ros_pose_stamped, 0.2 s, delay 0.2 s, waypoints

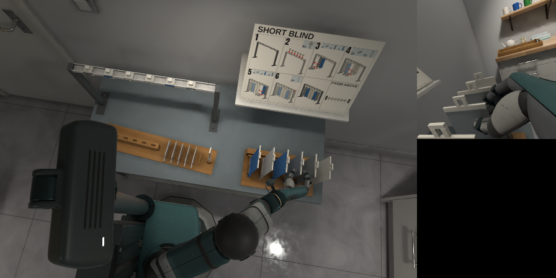R 495 383 240, 20 85 -48, 98 -17 9, 16, tips 15 31 125, 21 63 125, 4 62 125. Base. Camera 163 164 1316, -3 27 -96, 99 14 1
pose: {position: {x: 0.4948, y: 0.3834, z: 0.2395}, orientation: {x: -0.644, y: -0.572, z: -0.414, w: 0.294}}
gripper: {position: 0.0162}
thumb: {thumb_x: 0.0150, thumb_y: 0.0312, thumb_z: 0.1247}
index: {index_x: 0.0215, index_y: 0.0627, index_z: 0.1254}
middle: {middle_x: 0.0040, middle_y: 0.0621, middle_z: 0.1253}
base: {forward: 0.0000, left: 0.0000, turn_left: 0.000}

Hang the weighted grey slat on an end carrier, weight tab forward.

pose: {position: {x: 0.4950, y: 0.3823, z: 0.2395}, orientation: {x: -0.644, y: -0.572, z: -0.414, w: 0.294}}
gripper: {position: 0.0018}
thumb: {thumb_x: 0.0151, thumb_y: 0.0397, thumb_z: 0.1248}
index: {index_x: 0.0215, index_y: 0.0545, index_z: 0.1256}
middle: {middle_x: 0.0040, middle_y: 0.0549, middle_z: 0.1254}
base: {forward: 0.0002, left: 0.0000, turn_left: 0.001}
